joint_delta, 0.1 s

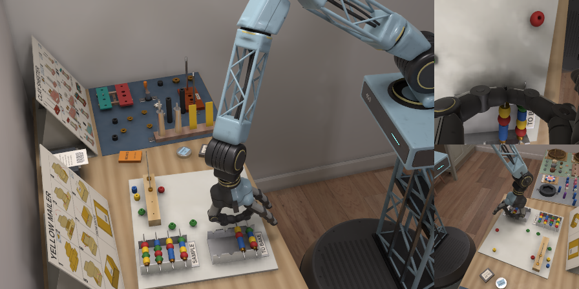R joints 4 52 28 108 -40 40 -130, 616 166 51, -13 -10 -99, -99 -1 14, 0, tips 0 -11 157, 30 102 172, 0 7 160, -30 103 173. Torso joints 585. Camera 841 1237 1228, -12 -76 -63, -99 16 0

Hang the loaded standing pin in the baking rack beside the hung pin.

R533509518509505469474500t500502499i500500500m500496497r500499500
